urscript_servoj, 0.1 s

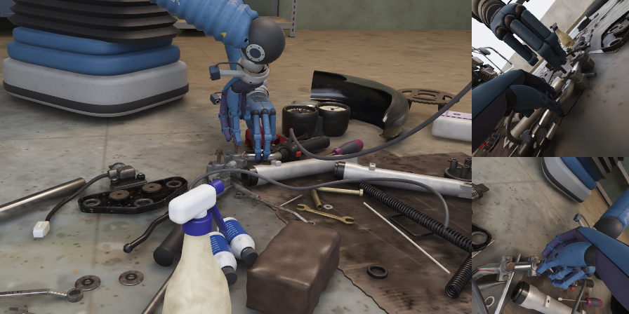R joints 68 28 -71 51 89 -82 -129, 756 -287 95, 5 -4 -100, -81 58 -7, 24, tips 15 22 144, 23 60 142, 6 61 142, -9 31 70. L joints 52 -1 -62 44 -2 1 30, 777 -215 33, 31 -32 -90, -63 64 -44, 19, tips 14 -26 145, 23 -61 143, 6 -59 143, -9 -36 58. Torso joints 74. Camera 1292 -1134 442, -50 79 -37, 84 54 3
servoj([1.1856, 0.4883, -1.2429, 0.8932, 1.5505, -1.4335, -2.2566]) # right
rq_move(203) # right
set_thumb([0.015, 0.022, 0.144]) # right
set_index([0.023, 0.060, 0.142]) # right
set_middle([0.006, 0.061, 0.142]) # right
set_ring([-0.009, 0.031, 0.070]) # right
servoj([0.9047, -0.0236, -1.0834, 0.7594, -0.0373, 0.0231, 0.5234]) # left
rq_move(214) # left
set_thumb([0.014, -0.026, 0.145]) # left
set_index([0.023, -0.061, 0.143]) # left
set_middle([0.006, -0.059, 0.143]) # left
set_ring([-0.009, -0.036, 0.058]) # left
set_torso([0.074])

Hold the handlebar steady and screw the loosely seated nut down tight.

servoj([1.1875, 0.4878, -1.2439, 0.8947, 1.5474, -1.4364, -2.2487]) # right
rq_move(205) # right
set_index([0.023, 0.061, 0.142]) # right
servoj([0.9096, -0.0216, -1.0958, 0.7585, -0.0331, 0.0252, 0.5285]) # left
rq_move(248) # left
set_thumb([0.012, -0.053, 0.142]) # left
set_index([0.021, -0.043, 0.135]) # left
set_middle([0.006, -0.047, 0.137]) # left
set_ring([-0.009, -0.035, 0.058]) # left
